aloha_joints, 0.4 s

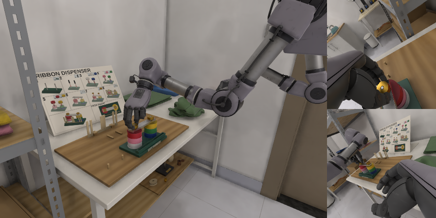R joints -26 -4 138 57 -84 8, 271 -42 175, -30 81 -50, 94 34 0, 29, tips 15 25 125, 22 69 126, 5 69 125, -13 70 122, -33 70 109. L joints 21 3 83 -35 -107 89, 484 400 120, 0 0 -100, 17 -98 0, 23, tips 15 -29 124, 22 -66 125, 5 -67 125, -11 -40 66, -27 -38 59. Torso joints 522. Base. Camera 17 890 437, 52 -78 -35, -82 -57 3
[0.359, 0.054, 1.452, -0.617, -1.863, 1.557, 0.24, 0.015, -0.029, 0.124, 0.022, -0.066, 0.125, 0.005, -0.067, 0.125, -0.011, -0.040, 0.066, -0.027, -0.038, 0.059, -0.454, -0.077, 2.409, 1.003, -1.463, 0.139, 0.31, 0.015, 0.025, 0.125, 0.022, 0.069, 0.126, 0.005, 0.069, 0.125, -0.013, 0.070, 0.122, -0.033, 0.070, 0.109, 0.522, 0.000, 0.000, 0.000]

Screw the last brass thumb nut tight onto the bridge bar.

[0.203, 0.101, 1.683, -0.491, -1.609, 1.088, 0.06, 0.018, -0.056, 0.113, 0.021, -0.051, 0.120, 0.005, -0.053, 0.119, -0.011, -0.040, 0.061, -0.027, -0.038, 0.055, -0.452, -0.080, 2.408, 1.001, -1.465, 0.138, 0.31, 0.015, 0.025, 0.125, 0.022, 0.069, 0.126, 0.005, 0.068, 0.125, -0.013, 0.070, 0.122, -0.033, 0.071, 0.109, 0.522, 0.000, 0.000, 0.000]
